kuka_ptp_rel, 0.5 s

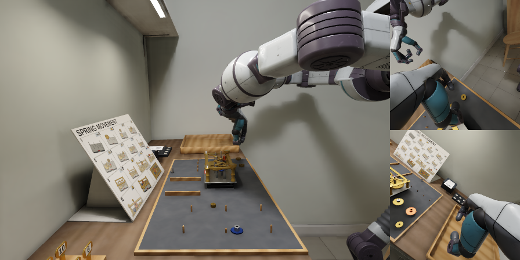R joints 142 88 -111 118 -105 59 -151, 639 -470 211, 0 0 -100, 100 9 0, 18, tips 24 31 133, 26 85 135, 9 54 93. L joints 126 20 -107 94 127 -50 -56, 632 -152 125, 0 0 -100, 40 92 0, 21, tips 24 -30 133, 26 -87 135, 9 -55 92. Torso joints 427. Base. Camera 794 851 357, 3 -99 -16, -100 -2 -3

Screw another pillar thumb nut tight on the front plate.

R: PTP_REL {A1 -0.30, A2 -0.17, A3 -0.26, A4 -0.11, A5 -0.21, A6 -0.29, A7 0.15}
R: GRIP(18.6)
L: PTP_REL {A1 3.34, A2 -4.47, A3 -10.44, A4 3.75, A5 -8.06, A6 18.94, A7 22.79}
L: GRIP(20.7)
SET_torso({t1 2.4})
